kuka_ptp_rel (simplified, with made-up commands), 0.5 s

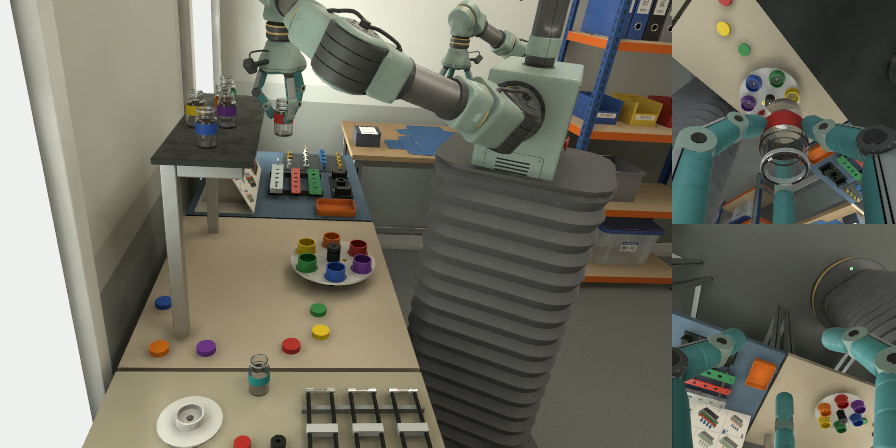R joints 104 87 -74 126 -132 149 49, 293 -428 1222, 0 0 -100, -40 92 0, 73, tips 0 -44 146, 39 22 146, -38 22 146. L joints 120 53 -98 95 -109 123 20, 475 306 1276, 1 -12 -99, 94 33 -3, 33, tips 0 25 146, 22 -12 146, -21 -12 146. Torso joints 495. Base. Camera -58 1203 1539, 36 -82 -44, -90 -43 7

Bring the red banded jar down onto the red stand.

R: PTP_REL {A1 0.02, A2 0.02, A3 0.02, A4 0.05, A5 0.01, A6 0.03, A7 0.01}
R: GRIP(73.1)
L: PTP_REL {A1 -14.03, A2 -1.60, A3 5.38, A4 17.39, A5 -1.59, A6 -13.61, A7 24.59}
L: GRIP(18.7)
